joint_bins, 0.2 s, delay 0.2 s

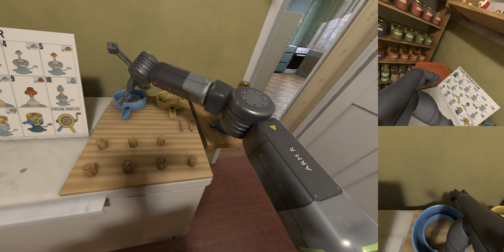R joints 118 9 -93 54 -112 54 -87, 788 25 60, 26 54 -80, 90 -43 0, 96, tips 15 -36 107, 21 129 107, 4 130 108, -12 130 104, -31 125 83. L joints 68 129 30 109 114 -94 112, 258 345 423, 81 -35 -46, -40 -92 -1, 96, tips 15 12 123, 21 -106 124, 4 -106 125, -13 -107 122, -28 -104 102. Torso joints 107. Base. Head -20 24. Camera 230 -30 329, 70 -31 -64, -33 -94 10

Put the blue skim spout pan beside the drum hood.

127 128 127 129 127 127 130 255 128 128 128 128 128 128 128 128 128 128 128 128 128 128 128 128 128 128 128 128 128 128 255 128 128 128 128 128 128 128 128 128 128 128 128 128 128 128 128 128 128 128 128 128
